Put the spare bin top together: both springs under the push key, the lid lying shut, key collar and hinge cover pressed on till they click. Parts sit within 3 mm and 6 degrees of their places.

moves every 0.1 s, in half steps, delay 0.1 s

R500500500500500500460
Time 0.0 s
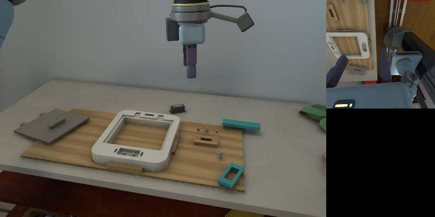C527 R512547376505600494500494400072e429503389

R505512513500496496460
R510532533501492490460
R516550556502486486469
R520562569502482482500
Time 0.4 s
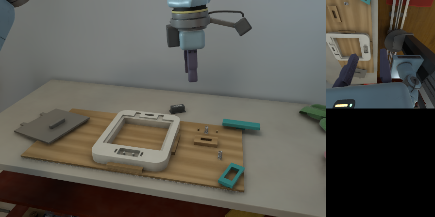C527 R514554382512599495505495400034e427505393

R524570575504480480500
R523572577506480479500
R524570575506482479500
R523570579506480479500
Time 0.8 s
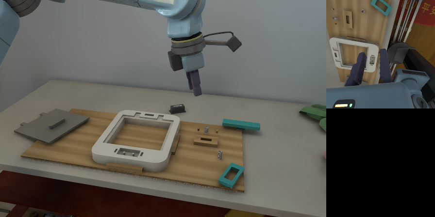C527 R520569399527596502519496402030e425512403

R523568577506480479500
R523570577508480479500
R523572579510480481500
R523572579510480481500
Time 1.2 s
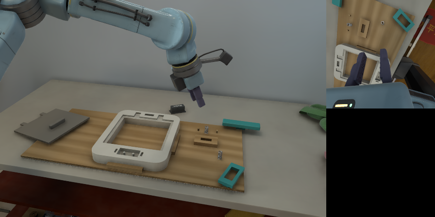C527 R525584415540591511533497406030e425519410

R523568579510480479500
R521568581510480479500
R521568577512482481500
R520564571512482483500
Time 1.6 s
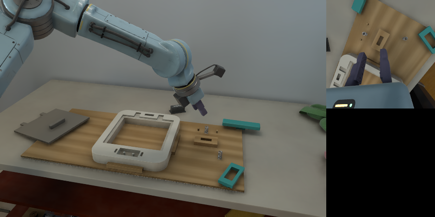C527 R530599432550583524545498411030e429526414

R518558558510484487500
R512546540507490491500
R506528521
R501512508502498498500
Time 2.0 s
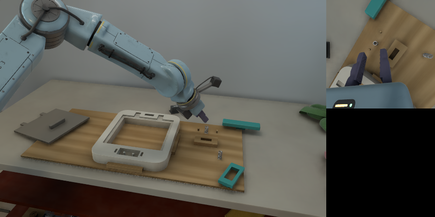C527 R533609441553578531552499414030e434531416

hold
hold
R502502502500500500494
R515520514
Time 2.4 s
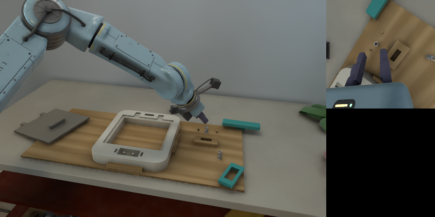C527 R533609441554578532552499415027e434531416

R526538523
R524546523500498500500
R514540516
R507522509
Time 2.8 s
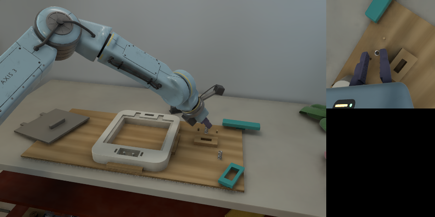C527 R537618446553578532553499415024e439539418

R502508504
hold
R500500500502500500476
R500500500
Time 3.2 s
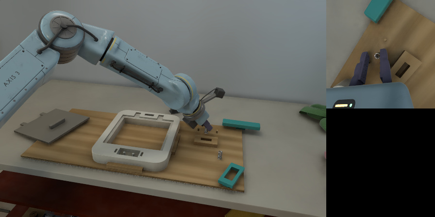C527 R538619446553578533553500415024e440540418

hold
hold
hold
hold
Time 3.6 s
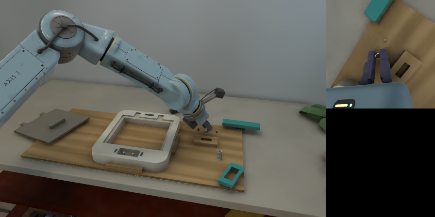C527 R538619446553578533553500415010e440540418

R500496500
R500478500
R500460500
R500466500
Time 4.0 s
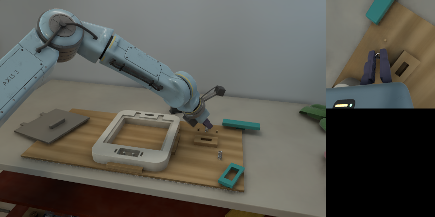C527 R538616446553578533553500415010e439539418

R500488500
hold
hold
R496472498
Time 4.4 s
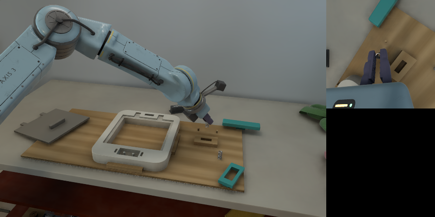C527 R538613446553578533553500415010e438537417

R489448493
R463450476500496500500
R435470456498492500500
R420484447498488500500
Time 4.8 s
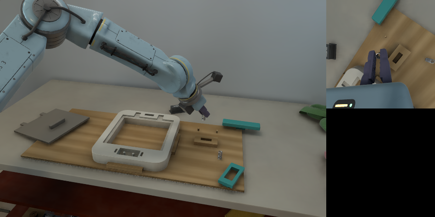C527 R530604441553578535555500417010e432526413

R412496442500488500500e459428455
R414502442500488500500e458442461
R414502442498488500500
R414500442498490500500
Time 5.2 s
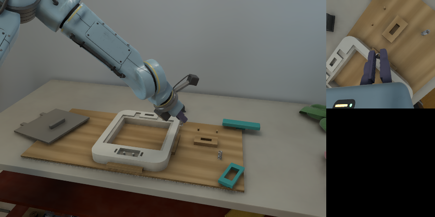C527 R511603429550578539563499422010e422512404

R416502442500490500500
R414502442500488500500
R414502442500488500500
R422504447500490502500
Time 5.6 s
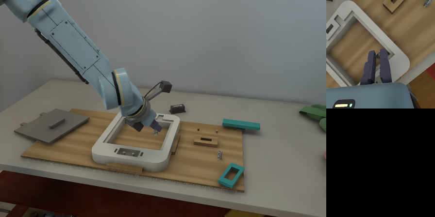C527 R494603418547577543568499427010e415506399

R435512454498492502500
R457524469498494500500
R478532485
R494526495
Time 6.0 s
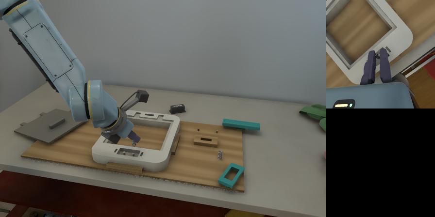C527 R482607410544578545572499431010e410503397

R498512498
R500504500
hold
R500502500
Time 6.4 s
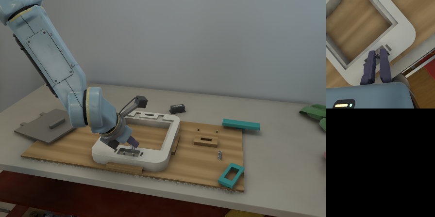C527 R481609410544578545572499431010e411505399

hold
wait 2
R502506500
R502510500502498500500
R502510500
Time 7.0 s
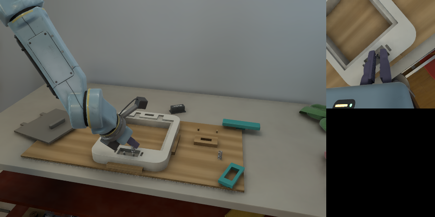C527 R482610410544578545572499431010e411505399

R500510500
R498510500
R500512500
R500512500
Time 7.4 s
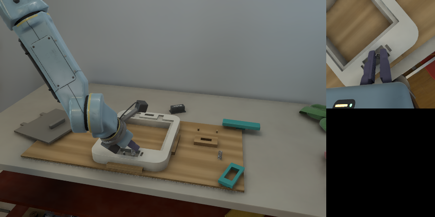C527 R482613410544578546573500431010e413508402

R500512500
hold
hold
hold
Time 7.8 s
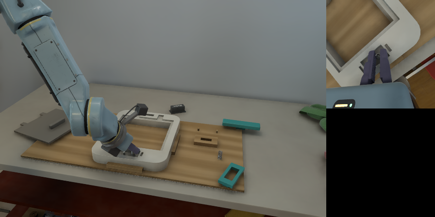C527 R482614410544577546573500431010e413509404

R500502500500500500510
R500502500500500500508
R500500500
hold
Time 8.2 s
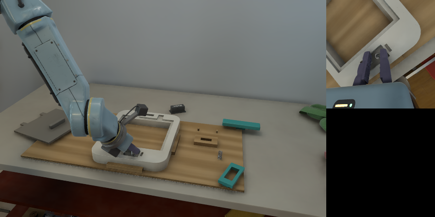C527 R482614410544578546573500431018e414510404

R502492500
R502478498
R516466498500504500512
R542462499500510500500
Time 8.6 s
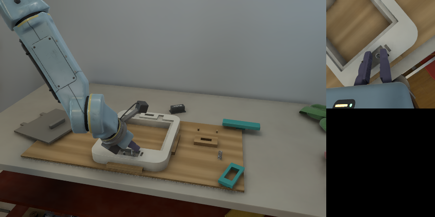C527 R483610409544577545572500431018e413506400

R568472500500518500500
R589488500500524502500
R600498501500528502500
R604500502498530500500
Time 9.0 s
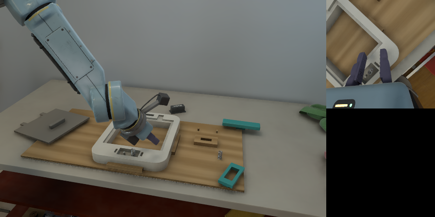C527 R501607409550578537560500420030e420508399

R602498502498530500500
R602500502500528500500
R601502499500528500500
R597502501500528502500e556534506
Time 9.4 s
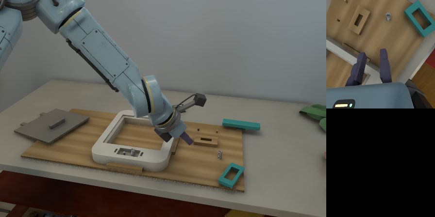C527 R523607409557578525541499409030e432514402

R580504501500522502500
R558510501500516500500
R530510501500510500500
R512504501
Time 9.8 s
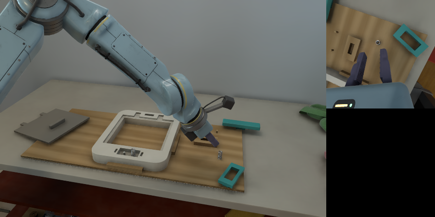C527 R536608409559579517529499404030e439520403

R502500500
hold
hold
R513524508502498500494
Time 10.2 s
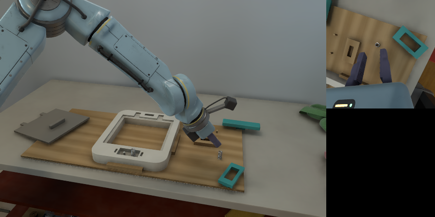C527 R536608409559579517528499404030e440521404

R527546513
R527554513500500500500
R517544510
R507524507
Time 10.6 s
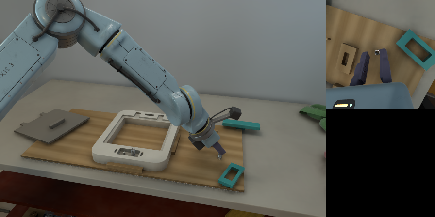C527 R541618411559579518529500404024e446529407

R504508502
hold
R500500500500500500476
hold
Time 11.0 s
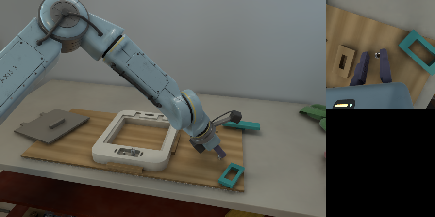C527 R542619412559579518529500404021e446530407

hold
hold
hold
hold
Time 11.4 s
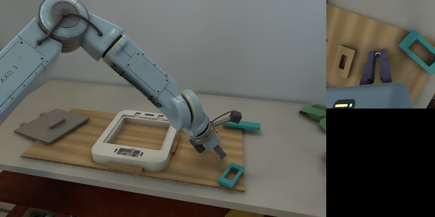C527 R542619412559579518529500404010e446530407

R500496500
R500476498
R500458498
R500468500
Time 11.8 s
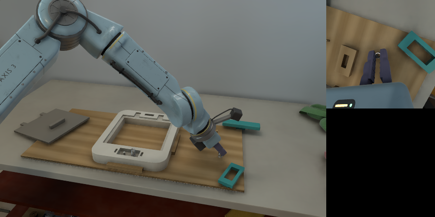C527 R542616411559579518529500404010e446529407

hold
R500500502
hold
R500494500
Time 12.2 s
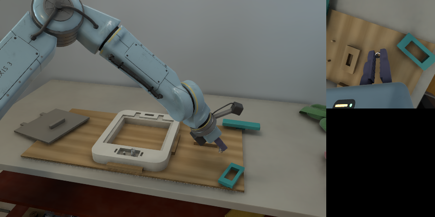C527 R542613412559579518529500404010e444526406

R498472500
R488450499
R454450499500506500500
R422468497500510500500
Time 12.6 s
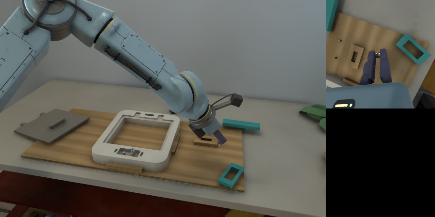C527 R538605411559579517527500404010e439521404

R400484497500512500500
R396496494500512500500
R394502496498512500500
R394502496498512500500
